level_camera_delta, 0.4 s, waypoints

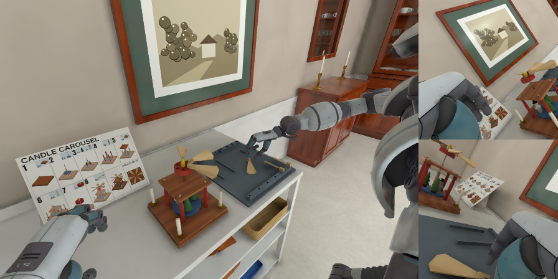R 226 599 930, -39 91 -10, -92 -40 -1, 12, tips 21 35 153, 23 80 155, 9 54 93. L -234 368 243, -7 86 51, 9 51 -85, 62, tips 22 -17 153, 30 -99 154, 6 -99 154. Camera 664, -1 47 88, 100 2 0

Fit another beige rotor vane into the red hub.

R488526498500500500501t500500500i500500500m500500500 L500500500500500500501t500500500i500500500m500500500
